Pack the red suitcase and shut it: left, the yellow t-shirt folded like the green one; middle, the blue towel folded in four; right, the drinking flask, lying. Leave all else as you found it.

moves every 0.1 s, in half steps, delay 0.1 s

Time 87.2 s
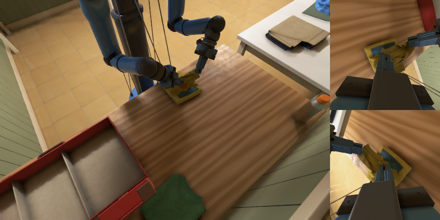C559 R514663381561575527492540409004e425651417 L535663397465575444408460505003e508651488

R516472480485474484500 L516474480482528488500
R517472482485474484500 L517472482482526488500
R514472481485476484500 L515472483482524488500
R514472481485476484500 L514472481481524486500
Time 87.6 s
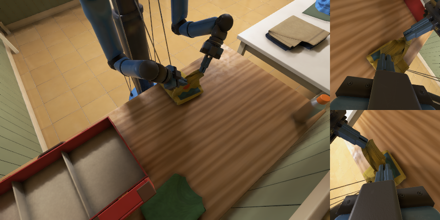C559 R517656376564570532517528405004e432651410 L538656392458570441409472531003e515651479

R514474481485474484500 L516472480481524486500
R514476481485474484500 L515474483482524488500
R512476482485476484500 L513476484482526488500
R510478486485476484500 L512478485481526486500
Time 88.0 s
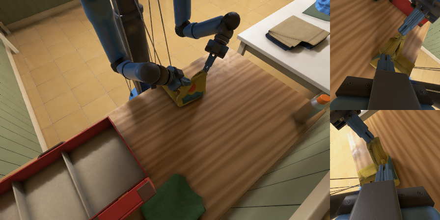C559 R520651372566566536536515408004e436651405 L541651389455566440414485549003e519651475

R508482487485476484500 L509482489481524486500
R506484491485476484500 L506486494482524488500
R504488495485474484500 L502490496481524486500
R500496500485474484500 L500496500481524486500
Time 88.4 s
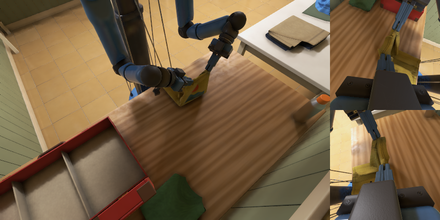C559 R522647370566562542556496417004e440651400 L543647386449562440426504567003e524650470

R496502505482476483500 L496502505481524486500
R490508514482478483500 L491508511482522483500
R484514520482478483500 L486514519482522483500
R480520525482478483500 L480518525482524483500
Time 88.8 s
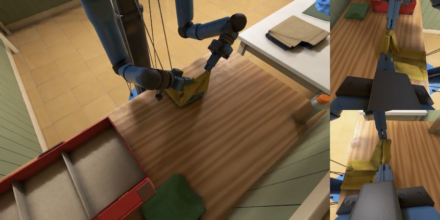C559 R521649372566560545567480428004e439651401 L542649388446560441438520576003e523651471

R477524530481478486500 L478522529482524483500
R475526531481476486500 L475526531482522483500
R473528532482476483500 L473530532481522486500
R473530532482478483500 L473530532481522486500
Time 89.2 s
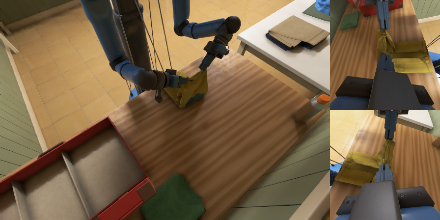C559 R516654378565558549575462445004e434651407 L537654394443558442456538581003e517651477

R473532532482478483500 L476530533482522483500
R472534533483480485500 L476532533485520484500
R472536533485482488500 L473536532486520486500
R473540535483482489500 L472540533486518486500
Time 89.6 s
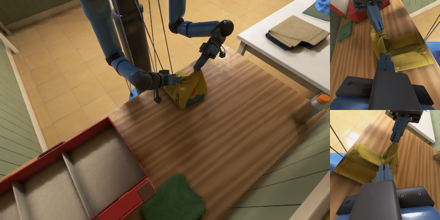C559 R510662385564557551576447463004e428651416 L531661401440557444474553581003e510651484

R469544537482482488500 L471544536486518486500
R466546539484482487500 L469548537486518486500
R468548538485484488500 L469548537484516487500
R473540532487486492500 L473540532488514489500
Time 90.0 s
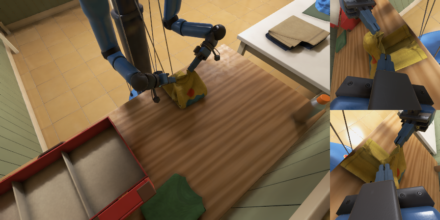C559 R502673395563557553574435482004e419648429 L523673410439557445493565575003e498649493

R480530525491490494500 L481530522493510493500
R492516513495494496500 L491516511497504495500
L498504504499502498500
R500500500 L500500500
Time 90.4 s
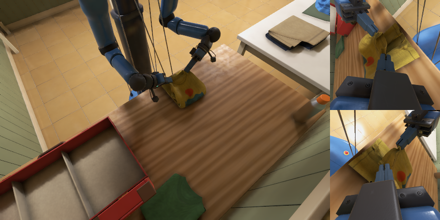C559 R499677398562558553572432489004e417647432 L521677414438558446499568573003e495648496

hold
hold
hold
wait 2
R496504505499496498500 L496504505497502499500
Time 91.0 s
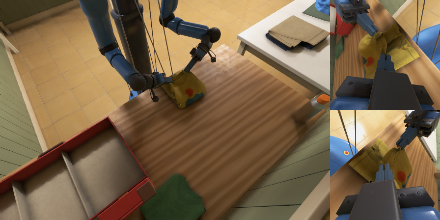C559 R499677398562558553573432489004e417647432 L521677413438557446499568573003e495648496

R491510511498494497500 L491510511496506498500
R485516517495490496500 L487518516494510494500
R483522521494486494500 L483522521493514493500
R481524522493486493500 L481524522494514494500
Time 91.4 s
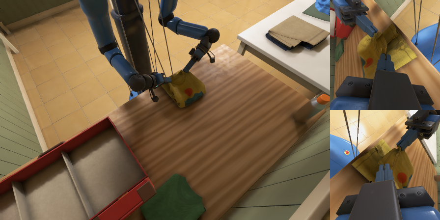C559 R498679400561557555572430493004e416647433 L519679416437557447504570571003e494648497

R481524522494488494500 L483526521494514494500
R481526522494488494500 L484526520495512496500
R483526521495488496500 L484524520495510496500
R485520517498492497500 L487520516496508498500
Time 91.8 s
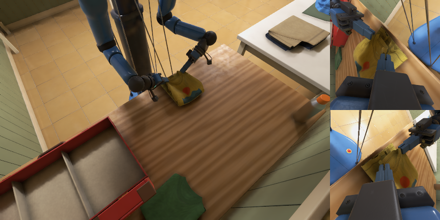C559 R493685405558557558568427504004e414645437 L515685420434557451514573567003e491647498

R489514512498494497500 L491514511497506499500
L496508505499504498500
hold
R500500500
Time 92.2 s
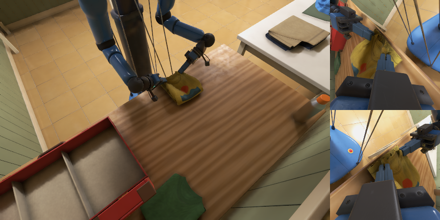C559 R491688408557557560566426508004e413645438 L513688423433557453518574565003e490646499

hold
hold
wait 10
R499494498500498500517 L501494502500500500517
R498492497 L501490502
